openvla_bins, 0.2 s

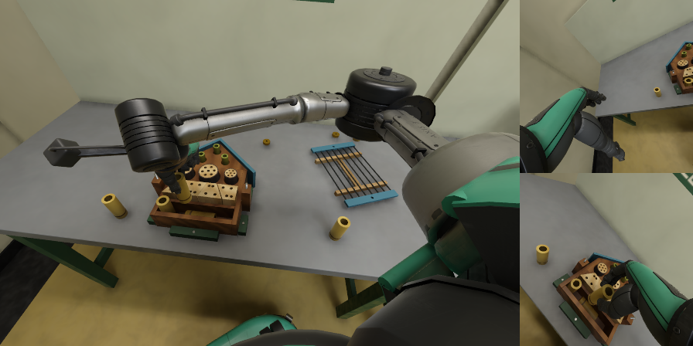R -173 18 435, -7 67 74, -23 -73 65, 23, tips 15 29 124, 24 66 126, 7 68 125, -10 42 57, -21 41 52. L -469 -8 125, -4 67 74, 31 71 -62, 96, tips 15 12 123, 21 -106 124, 4 -106 125, -13 -107 122, -28 -104 102. Base. Head -28 43. Camera 504, 4 -67 -74

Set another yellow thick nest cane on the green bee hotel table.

104 107 124 128 128 128 21 128 128 129 128 128 128 128 128 128 128 127 129 128 128 128 128 128 128 128 128 128 255 128 128 128 128 128 128 128 128 128 128 128 128 128 128 128 128 128 128 128 128
